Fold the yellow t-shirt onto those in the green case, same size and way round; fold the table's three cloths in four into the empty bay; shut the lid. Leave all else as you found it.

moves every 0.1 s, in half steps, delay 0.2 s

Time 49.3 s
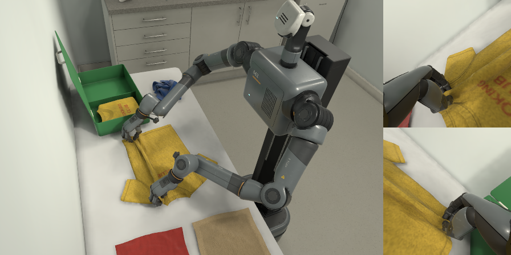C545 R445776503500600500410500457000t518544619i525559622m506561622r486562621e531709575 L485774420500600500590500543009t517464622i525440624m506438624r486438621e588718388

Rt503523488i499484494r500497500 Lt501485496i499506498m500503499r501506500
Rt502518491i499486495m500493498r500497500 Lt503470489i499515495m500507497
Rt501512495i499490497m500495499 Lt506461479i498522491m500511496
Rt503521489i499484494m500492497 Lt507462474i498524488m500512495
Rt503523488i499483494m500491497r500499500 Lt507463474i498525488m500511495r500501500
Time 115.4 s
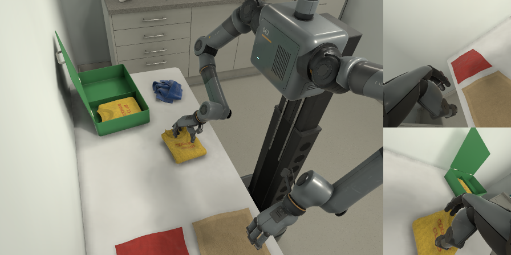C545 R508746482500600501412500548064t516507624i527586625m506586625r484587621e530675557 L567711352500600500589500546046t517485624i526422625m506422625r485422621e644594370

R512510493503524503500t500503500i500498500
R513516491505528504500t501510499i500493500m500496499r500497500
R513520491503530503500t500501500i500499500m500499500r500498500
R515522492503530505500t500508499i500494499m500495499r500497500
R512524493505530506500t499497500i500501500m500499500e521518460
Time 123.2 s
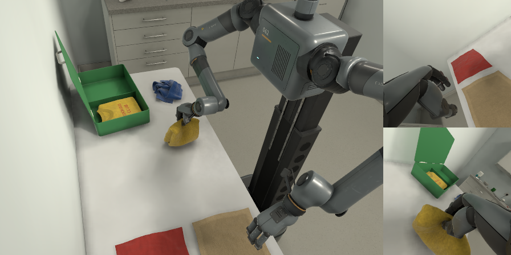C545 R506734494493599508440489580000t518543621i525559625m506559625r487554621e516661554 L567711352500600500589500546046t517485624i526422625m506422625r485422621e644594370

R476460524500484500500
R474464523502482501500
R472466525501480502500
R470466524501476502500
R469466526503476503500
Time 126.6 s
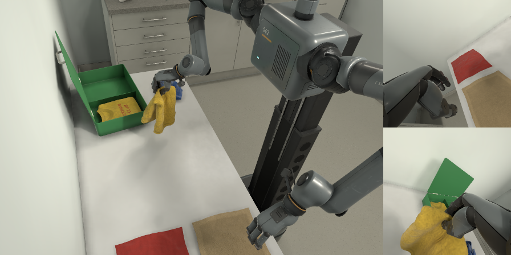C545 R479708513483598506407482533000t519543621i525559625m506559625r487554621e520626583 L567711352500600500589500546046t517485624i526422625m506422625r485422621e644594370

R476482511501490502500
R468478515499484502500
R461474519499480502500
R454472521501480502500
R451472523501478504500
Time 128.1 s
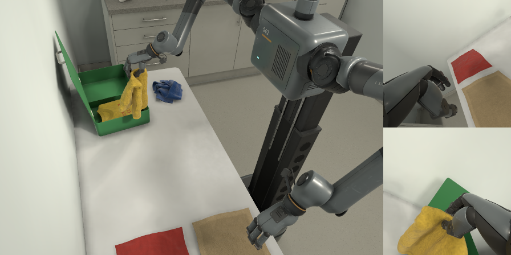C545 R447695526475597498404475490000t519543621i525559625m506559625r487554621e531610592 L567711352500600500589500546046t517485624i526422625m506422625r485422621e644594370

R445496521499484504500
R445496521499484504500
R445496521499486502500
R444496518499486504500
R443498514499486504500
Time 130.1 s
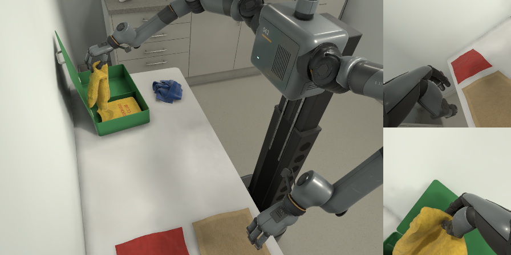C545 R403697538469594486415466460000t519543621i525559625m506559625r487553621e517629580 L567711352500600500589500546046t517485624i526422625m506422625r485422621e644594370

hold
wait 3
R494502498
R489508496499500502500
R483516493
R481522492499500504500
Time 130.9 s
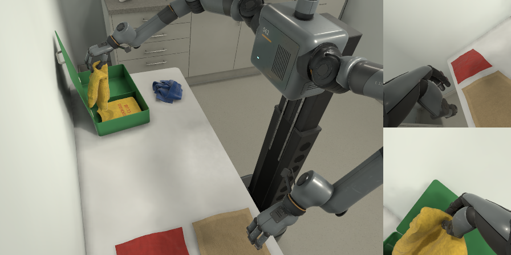C545 R403697538469594486415466460000t519543621i525559625m506559625r487553621e517629579 L567711352500600500589500546046t517485624i526422625m506422625r485422621e644594370

R480524492
R485530493499500504500
R491534495498500506500
R498538499
R501540502499500504500
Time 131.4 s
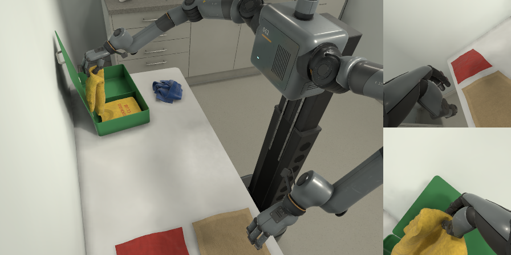C545 R398703536467593485416463460000t519543621i525559625m506559625r487553621e514638574 L567711352500600500589500546046t517485624i526422625m506422625r485422621e644594370

R503538503496500505500
R505538506
R506532506499500504500
R517526507
R526522510499500504500
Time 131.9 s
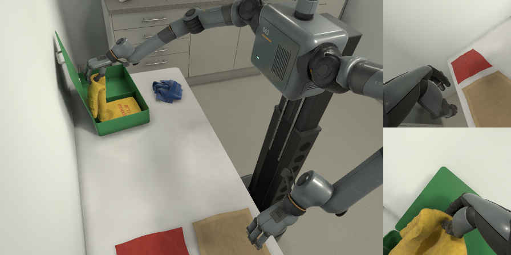C545 R398713536464591483417460461000t519543621i525559625m506559625r487553621e516649569 L567711352500600500589500546046t517485624i526422625m506422625r485422621e644594370

R533518516
R536518517499500502500
R536518517499500502500
R535520517499500504500
R531522516499500502500
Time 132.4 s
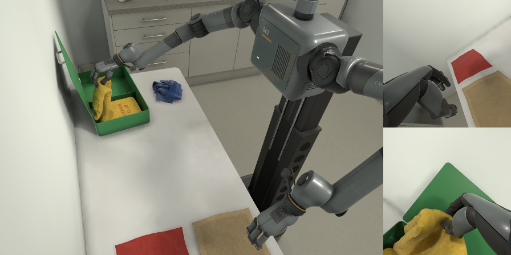C545 R405719539461590482418457461000t519543621i525559625m506559625r487553621e523656574 L567711352500600500589500546046t517485624i526422625m506422625r485422621e644594370

R528524513
R528526513501500498500
R528526513501500496500
R525526514
R525526514501500498500
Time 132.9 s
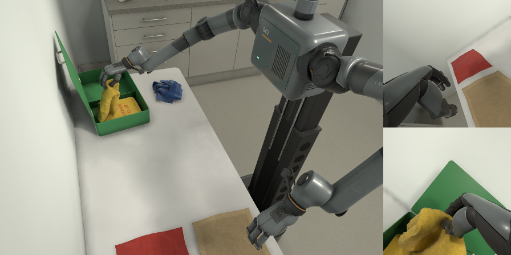C545 R413726543461590482419457461000t519543621i525559625m506559625r487553621e531661578 L567711352500600500589500546046t517485624i526422625m506422625r485422621e644594370

R522524509
R519522508501500498500
R515518507
R511512505
hold
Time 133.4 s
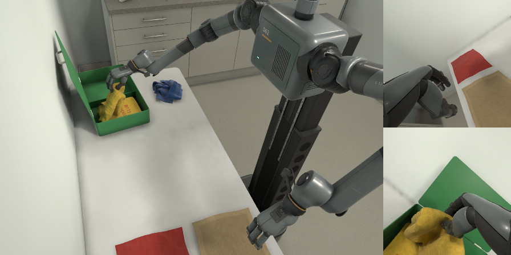C545 R419732546462591483418459461000t519543621i525559625m506559625r487553621e536664579 L567711352500600500589500546046t517485624i526422625m506422625r485422621e644594370

hold
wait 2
R505502504501500498500
R511502505
R516504509501500498500
R520506510501500498500
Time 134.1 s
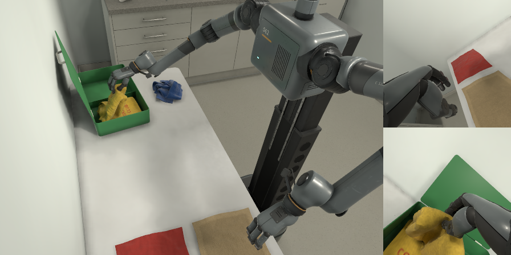C545 R421734547463591483418459461000t519543621i525559625m506559625r487553621e537664580 L567711352500600500589500546046t517485624i526422625m506422625r485422621e644594370

R526510512501500496500
R528514513503500497500
R526516512503500497500
R525518514501500496500
R525518514501500496500
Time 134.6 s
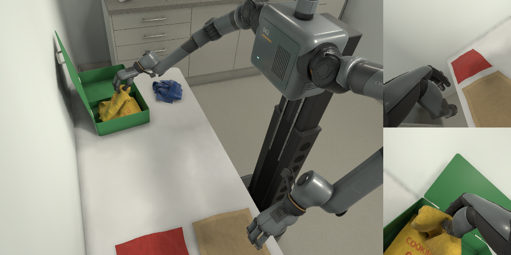C545 R427736550465592484416462460000t519543621i525559625m506559625r487553621e541664583 L567711352500600500589500546046t517485624i526422625m506422625r485422621e644594370

R524518511502500494500
R524520511504500493500
R521520513505500491500
R522524511505500489500r500499500
R518526510505500489500
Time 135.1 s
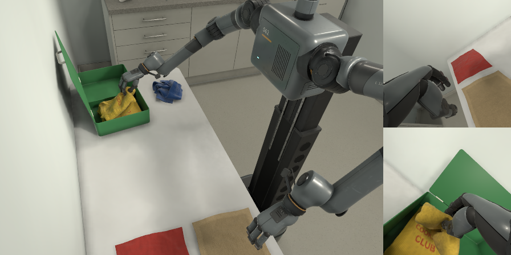C545 R433741554470594486415467460000t519543621i525559625m506559625r487553621e544663586 L567711352500600500589500546046t517485624i526422625m506422625r485422621e644594370

R513528506505500489500
R507530504504500489500
R504532501504500489500
R500532500505500489500
R500530500505500489500
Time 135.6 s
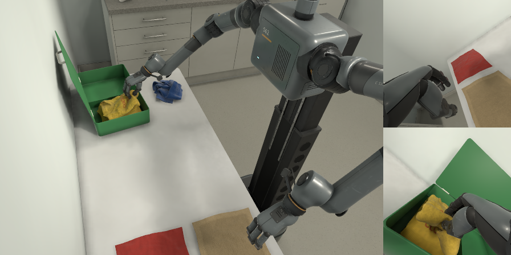C545 R438749556479597490412477459000t519543621i525559625m506559625r487553621e541660586 L567711352500600500589500546046t517485624i526422625m506422625r485422621e644594370

R500524500505500491500
R500518500504500493500
R500514500
R498506499501500498500
hold
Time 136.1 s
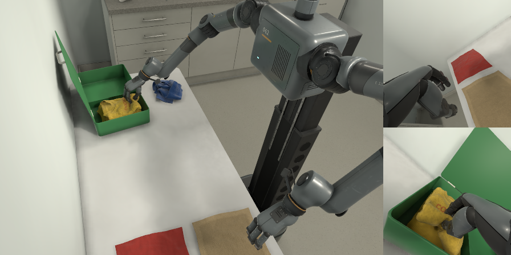C545 R438756556488599495410487458000t519543621i525559624m506559624r487553621e535659582 L567711352500600500589500546046t517485624i526422625m506422625r485422621e644594370

hold
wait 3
R502502501
R502502501501500498500m500492497
R500500500501500496500t500512495i499489496m500493497r500501500
Rt499500500i500496499m500499499r499506500
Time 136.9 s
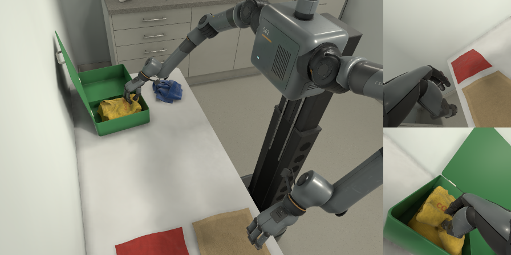C545 R438757556488599495410487458000t519543621i525559624m506559624r487553621e534659581 L567711352500600500589500546046t517485624i526422625m506422625r485422621e644594370

R500500500503500497500t498491502i500501500m500502500r499508500
R501500498503498497500t498490502i500502500m500502500r499507500
R501498498501498496500t498488502i500505500m500505500r499506500
R502498501502500494500t499493501i500503500m500503500r500503500
R500496500t500495500i500505500m500505500r500505500
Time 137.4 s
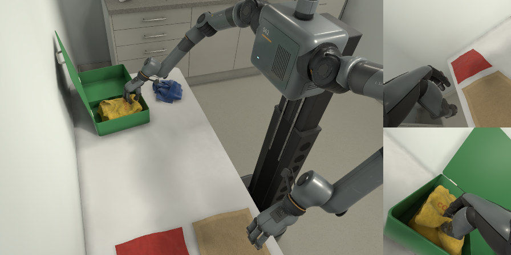C545 R438757556491600497410491457008t517535623i525560624m506560625r486560621e532657581 L567711352500600500589500546046t517485624i526422625m506422625r485422621e644594370

R502496501501500496500t501499500i500502500m500502500r500502500
R502496501502500494500t500496500i500505500m500505500r500505500
R501494502504500495500t500498500i500502500m500502500r500503500
R502496501501500496500t500495500i501505500m500505500r499506500e494490500
R504496501501500496500t500498500i500502500m500502500r500502500e495492503
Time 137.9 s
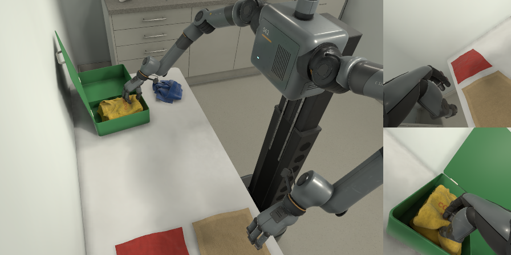C545 R439756556495600498410495457022t517527624i525566624m506566625r486566621e529653581 L567711352500600500589500546046t517485624i526422625m506422625r485422621e644594370

R504494501502500494500t500494500i501506500m500506500r500505500e491486501
R506490502504500495500t500498500i500502500m500502500r500501500
R510484503504500493500t500493500i501506500m500506500r499506500
R515476507504500493500t500498500i500502500m500502500r500502500
R519470508502500492500t500494500i501505500m500505500r499506500
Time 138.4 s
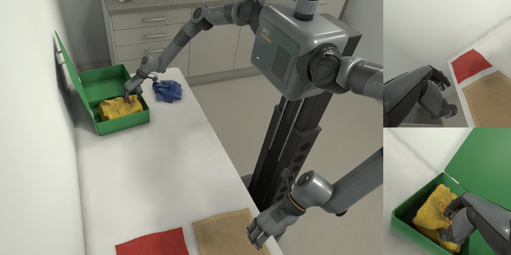C545 R440755557500600500410500457034t517522624i526572624m506572625r485572621e526649582 L567711352500600500589500546046t517485624i526422625m506422625r485422621e644594370

R522466509502500494500t500496500
R525462508500500500500
R525462506496500505500
R522460503496500507500
R519460500496500507500
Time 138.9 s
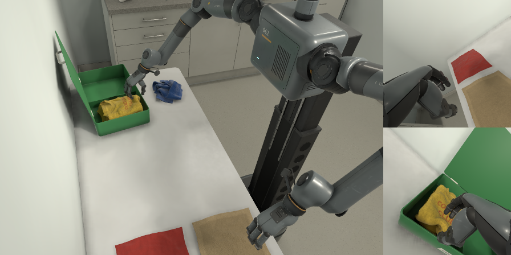C545 R445747558504600503410504457046t516515624i526578625m506578625r485578621e526637587 L567711352500600500589500546046t517485624i526422625m506422625r485422621e644594370

R518462495496500507500
R519464491496500505500
R519464485496498505500
R520464481498500508500
R520470481498500506500
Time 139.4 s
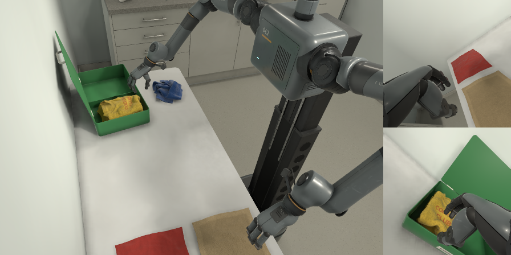C545 R450736558497600499410497457047t516515624i526578625m506578625r485579621e535632595 L567711352500600500589500546046t517485624i526422625m506422625r485422621e644594370

R516474482496500505500
R511480485
R508488488
R502492492499500502500
R501498498
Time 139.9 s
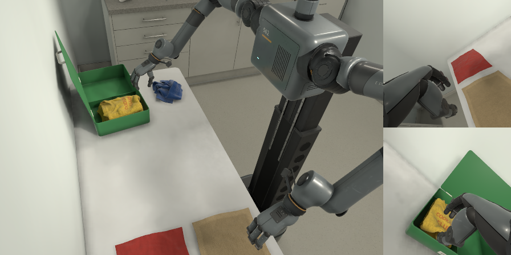C545 R455728553492600497410492457047t516515624i526578625m506578625r485579621e541628599 L567711352500600500589500546046t517485624i526422625m506422625r485422621e644594370

hold
hold
hold
B500500496
B500500490
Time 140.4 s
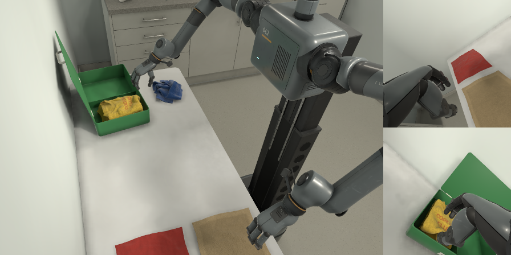C545 R455728552491600497410491457047t516515624i526578625m506578625r485579621e542628599 L567711352500600500589500546046t517485624i526422625m506422625r485422621e644594370

B500500481
B500500473
R501500502 L498498501 B500500465
B500500459
R501500502 L499500502 B500500454
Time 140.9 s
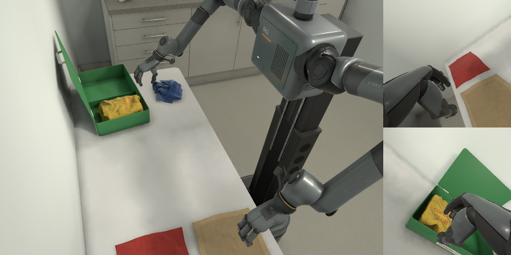C545 R459728561491600497408491463047t516515624i526578625m506578625r485579621e547628602 L559711355500600500591500541046t517485624i526422625m506422625r485422621e638594369

B500500448
B500500441
B500500435
L499500502 B500500431
R501500502 B500500428
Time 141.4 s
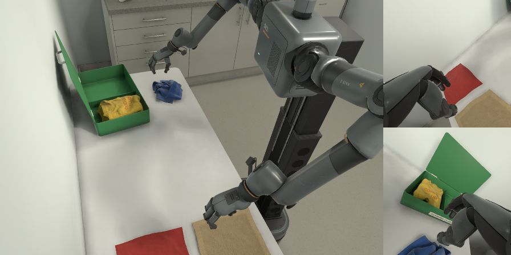C545 R476727590491600499402491481047t516515624i526578625m506578625r485579621e568628612 L534711368500600500597500523046t517485624i526422625m506422625r485422621e616594366

B500500424
L500498500 B500500419
B500500417
B500500415
B500500414
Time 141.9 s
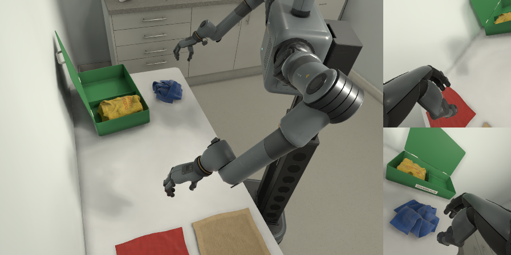C545 R508727624491600501401491509047t516515624i526578625m506578625r485579621e603628620 L503711394500600500600500495046t517485624i526422625m506422625r485422621e582594370

B500500413
L500500500 B500500413
B500500415
B500500417
B500500418
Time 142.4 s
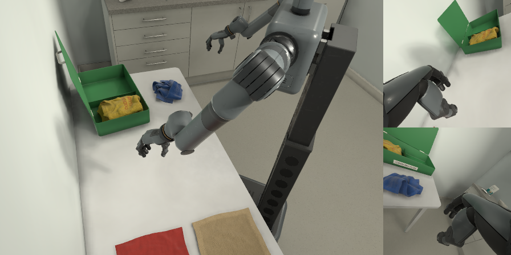C545 R556728650492600504409491539047t516515624i526578625m506578625r485579621e644628616 L479711434500600500593500464046t517485624i526422625m506422625r485422621e546594385

B500500421
R500500500 B500500425
B500500429
B500500434
B500500439
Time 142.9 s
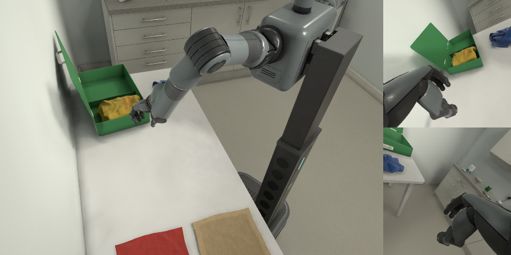C545 R604728660493600506424491564047t516515624i526578625m506578625r485579621e679628602 L468711474500600500579500439046t517485624i526422625m506422625r485422621e519594409

L501500498 B500500446
R498500499 B500500452
B500500459
B500500466
B500500473
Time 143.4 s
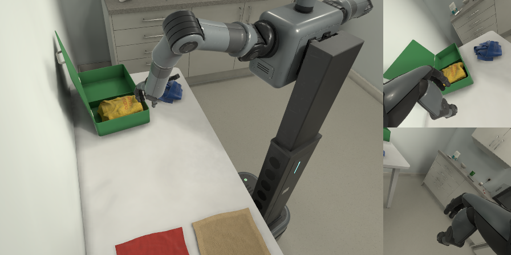C545 R639728658495600508439491578047t516515624i526578625m506578625r485579621e702628585 L468711505500600500565500424046t517485624i526422625m506422625r485422621e503594432

R498498499 L499500498 B500500480
B500500487
R498500501 L499500498
R498500501 B506500499
B517500500
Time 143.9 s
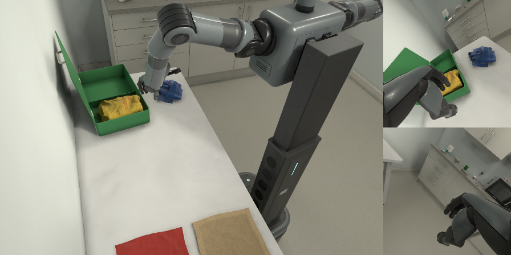C545 R652728655495600508445491583047t516515624i526578625m506578625r485579621e711628576 L470711516500600500558500419046t517485624i526422625m506422625r485422621e498594442

B530500500
L495504509 B542500500
B552500500
B559500500
B563500500
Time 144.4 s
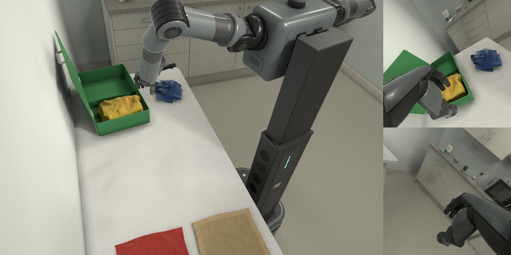C545 R645727667495600508445490583047t516515624i526578625m506578625r485579621e705628586 L463710527500600501558501419046t517485624i526422625m506422625r485422621e492594452

B564500500
B562500500
B557500499
B550500499
B541500499
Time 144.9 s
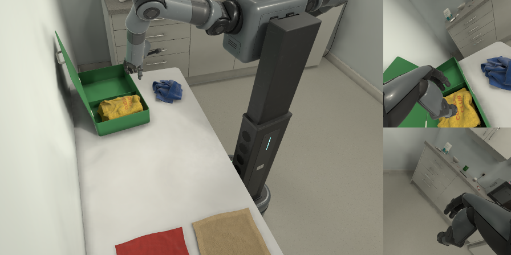C545 R628728696495600508445491583047t516515624i526578625m506578625r485579621e688628614 L446711557500600500558500419046t517485624i526422625m506422625r485422621e476594481

B529500500
B515500500
B504500502
B499500507
B499500515
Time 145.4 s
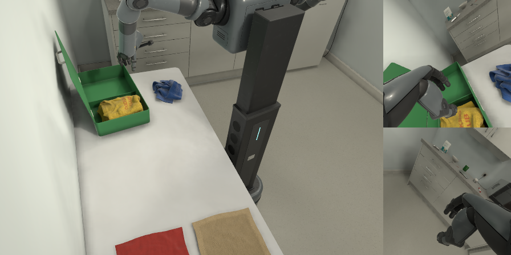C545 R620728711496600508445491583047t516515624i526578625m506578625r485579621e679628630 L437711572500600500558500419046t517485624i526422625m506422625r485422621e466594498

B500500523
R494502505 L497502503 B500500531
B500500538
B500500544
B500500550
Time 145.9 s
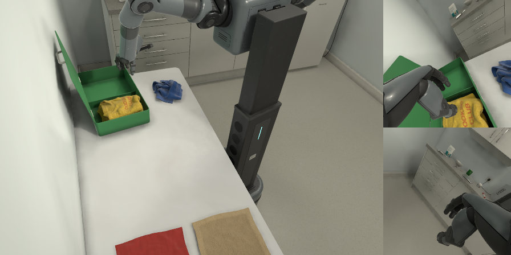C545 R608728713495600508439491579047t516515624i526578625m506578625r485579621e674628636 L436711560500600500564500423046t517485624i526422625m506422625r485422621e469594491

R499498496 L501498496 B500500555
L501500498 B500500561
B500500566
B500500572
L499500498 B500500576
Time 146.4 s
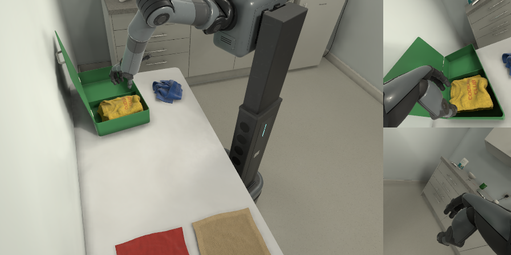C545 R573728714493600507425491565047t516515624i526578625m506578625r485579621e654628652 L436711530500600500578500437046t517485624i526422625m506422625r485422621e481594470

R501498498500498500500 B500500579
B500500582
B500500584
B500500586
R498500499 B500500587
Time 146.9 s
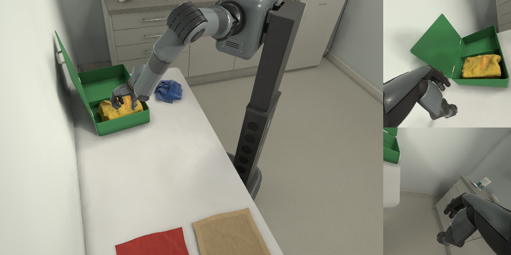C545 R526728705492600504409491540047t516515624i526578625m506578625r485579621e621628668 L446711490500600500593500462046t517485624i526422625m506422625r485422621e506594446

B500500587
B500500586
B500500584
B500500582
B500500580
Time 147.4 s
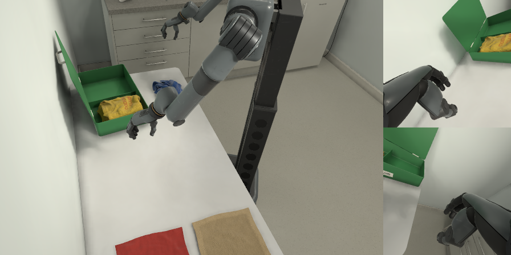C545 R478728679491600501401491510047t516515624i526578625m506578625r485579621e580628675 L470711450500600500600500493046t517485624i526422625m506422625r485422621e541594427

B500500576
B500500572
B500500567
R501500502 B500500562
B500500557
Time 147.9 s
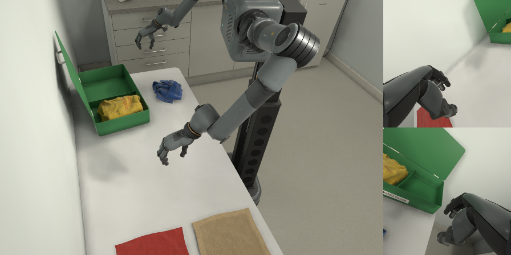C545 R444728645491600499402491482047t516515624i526578625m506578625r485579621e543628669 L501711423500600500598500521046t517485624i526422625m506422625r485422621e576594421

L499500502 B500500550
B500500544
B500500537
R499500502 B500500530
R501500502 B500500523
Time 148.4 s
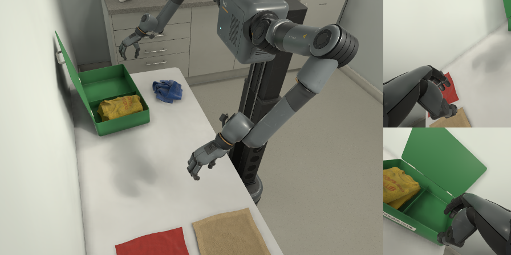C545 R428728617491600497407491463047t516515624i526578625m506578625r485579621e519628659 L526711410500600500592500540046t517485624i526422625m506422625r485422621e601594422

R501500502500502500500 L499498502 B500500515
R501500502 L498498501 B500500508
hold
hold
L500500500
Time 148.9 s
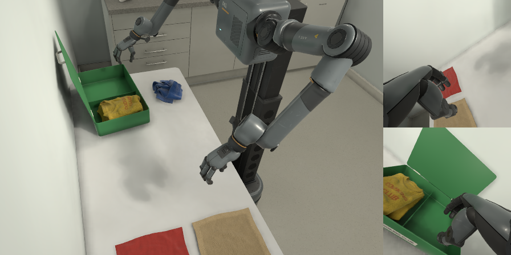C545 R423728608492600497410491458047t516515624i526578625m506578625r485579621e510628654 L534711407500600500589500546046t517485624i526422625m506422625r485422621e611594424

L500502500
R500498500e500498500 L500508500e500508500
Re499498502 L500516500e500516500
Re499498502 L500522500e502522501
R500498500e499498502 L500526500e502528501
Re500498500 L500532500e499532502
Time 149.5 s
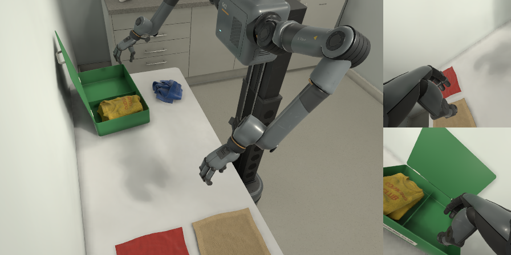C545 R423728608491600497410491458047t516515624i526578625m506578625r485579621e510628654 L534713407500600500589500546046t517485624i526422625m506422625r485422621e610596424

Re502500501 L500536500e499536502
Re502500499 L502540499e502538501
Re501500498 L500538500e500540500
Re501500496 L502540501e500538500
R501500498e503502497 L500536500e500538500
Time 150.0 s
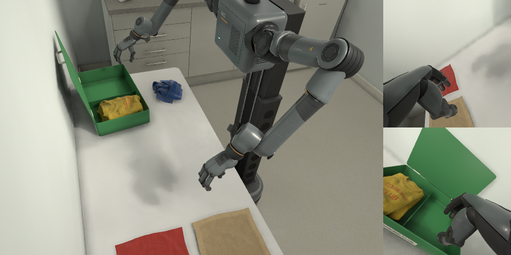C545 R423727608491600497410491458047t516515624i526578625m506578625r485579621e511628654 L534722407500600500589500545046t517485624i526422625m506422625r485422621e611605424

Re503502497 L501532498e502534501
R500502500e503502497 L500528500e500528500
Re503502497 L502522501e500522500
Re502502499 L502516501e500516500
Le502510501
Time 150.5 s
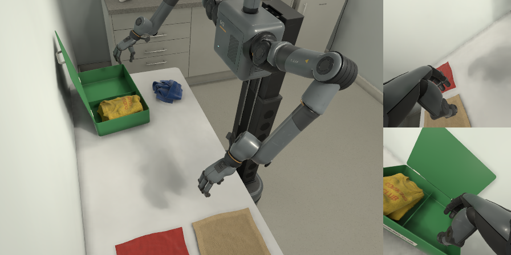C545 R423727608491600497410491458047t516515624i526578625m506578625r485579621e511629654 L534731407500600500589500545046t517485624i526422625m506422625r485422621e611614424

hold
hold
hold
R502502492500496500500t500501500r500499500
R505502485500490500500t500502500r500498500
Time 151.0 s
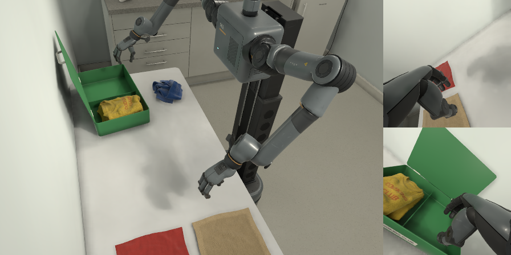C545 R423728608491600497410491458047t516515624i526578625m506578625r485579621e512629653 L534733407500600500589500545046t517485624i526422625m506422625r485422621e611616424

R508502473501482498500i500499500m500499500
R511504466502478499500t500502500i500498500m500497500r500498500
R509504463502476499500t501506499i500497500m500498500
R509506465501478498500t500501500i500498500
R508504467501478498500t500506499i500497499m500498499r500498500e479494487
